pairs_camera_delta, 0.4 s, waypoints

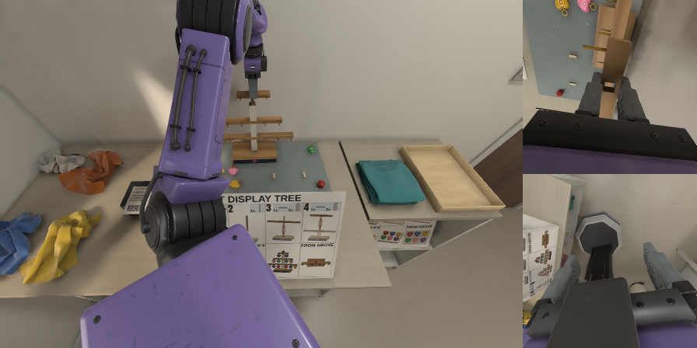R 378 233 222, 0 62 78, 54 66 -52, 94. L -29 -286 719, 0 63 78, -5 -78 63, 25. Base. Head 57 52. Camera 710, 0 -62 -78

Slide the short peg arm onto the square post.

R: position x=+0 y=+1 z=-1 | L: position x=-2 y=+12 z=+24 rotation rx=+0.4 ry=+0.0 rz=+0.0 grip=-25 | base forward=+0 left=+0 turn_left=+0.0
